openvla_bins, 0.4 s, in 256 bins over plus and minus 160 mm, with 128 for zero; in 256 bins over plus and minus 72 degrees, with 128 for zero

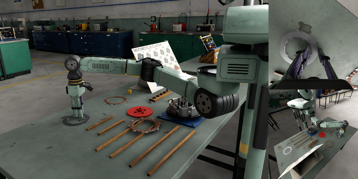R -271 111 1132, 4 95 32, 15 -32 94, 30. Base. Camera 468, -4 -95 -31

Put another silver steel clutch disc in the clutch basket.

122 142 85 128 128 128 64 128 128 128
